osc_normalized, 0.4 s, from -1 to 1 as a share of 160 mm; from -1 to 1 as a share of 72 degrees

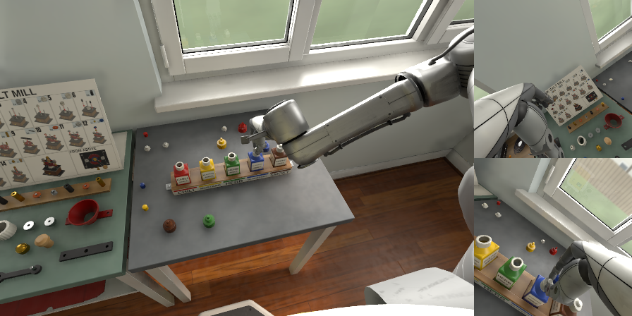R 574 -184 120, 1 0 -100, 100 0 1, 1, tips 17 38 133, 17 63 133, 7 47 72, -11 45 63. L 438 516 481, 0 0 -100, -100 0 0, 104, tips 9 10 133, 25 -112 135, 7 -113 135, -11 -113 131. Base. Head -13 51. Camera 122 -15 659, 61 -14 -78, -23 -97 0

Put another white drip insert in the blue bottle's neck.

[-0.004, -0.001, -0.036, 0.000, 0.000, 0.000, 1.00, 0.000, 0.000, 0.000, 0.000, 0.000, 0.000, 0.000, 0.000, 0.000, 0.000, 0.000, 0.000, -0.006, 0.000, 0.002, 0.000, 0.000, 0.000, -1.00, 0.000, 0.000, 0.000, 0.000, 0.000, 0.000, 0.000, 0.000, 0.000, 0.000, 0.000, 0.000, 0.000, 0.000, 0.000, 0.000, 0.000]
